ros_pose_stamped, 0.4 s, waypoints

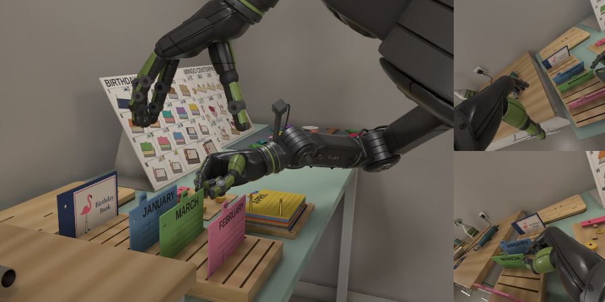R 518 11 74, 13 93 -34, 99 -14 0, 1, tips 15 35 124, 16 59 126, 7 43 74, -10 40 66, -21 39 60. L 457 239 240, 0 0 -100, -100 0 0, 96, tips 15 12 123, 21 -106 124, 4 -106 125, -13 -107 122, -28 -104 102. Base. Camera 261 763 331, 27 -93 -23, -96 -29 2
right_pose: {position: {x: 0.5175, y: 0.0113, z: 0.0742}, orientation: {x: -0.618, y: -0.536, z: -0.435, w: 0.377}}
right_gripper: {position: 0.0007}
right_thumb: {thumb_x: 0.0148, thumb_y: 0.0353, thumb_z: 0.1243}
right_index: {index_x: 0.0158, index_y: 0.0586, index_z: 0.1259}
right_middle: {middle_x: 0.0066, middle_y: 0.0434, middle_z: 0.0744}
right_ring: {ring_x: -0.0096, ring_y: 0.0400, ring_z: 0.0657}
right_little: {little_x: -0.0209, little_y: 0.0388, little_z: 0.0598}
left_pose: {position: {x: 0.4567, y: 0.2395, z: 0.2400}, orientation: {x: 0.707, y: -0.707, z: -0.001, w: 0.001}}
left_gripper: {position: 0.0960}
left_thumb: {thumb_x: 0.0151, thumb_y: 0.0120, thumb_z: 0.1231}
left_index: {index_x: 0.0211, index_y: -0.1056, index_z: 0.1242}
left_middle: {middle_x: 0.0040, middle_y: -0.1062, middle_z: 0.1253}
left_ring: {ring_x: -0.0125, ring_y: -0.1069, ring_z: 0.1215}
left_little: {little_x: -0.0281, little_y: -0.1044, little_z: 0.1022}
base: {forward: 0.0000, left: 0.0000, turn_left: 0.000}

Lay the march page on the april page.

right_pose: {position: {x: 0.5199, y: 0.0237, z: 0.0698}, orientation: {x: -0.618, y: -0.536, z: -0.435, w: 0.376}}
right_gripper: {position: 0.0000}
right_thumb: {thumb_x: 0.0148, thumb_y: 0.0403, thumb_z: 0.1243}
right_index: {index_x: 0.0168, index_y: 0.0526, index_z: 0.1259}
right_middle: {middle_x: 0.0066, middle_y: 0.0438, middle_z: 0.0741}
right_ring: {ring_x: -0.0097, ring_y: 0.0400, ring_z: 0.0659}
right_little: {little_x: -0.0207, little_y: 0.0387, little_z: 0.0598}
left_pose: {position: {x: 0.4568, y: 0.2398, z: 0.2399}, orientation: {x: 0.707, y: -0.707, z: -0.001, w: 0.001}}
base: {forward: -0.0001, left: 0.0002, turn_left: 0.000}
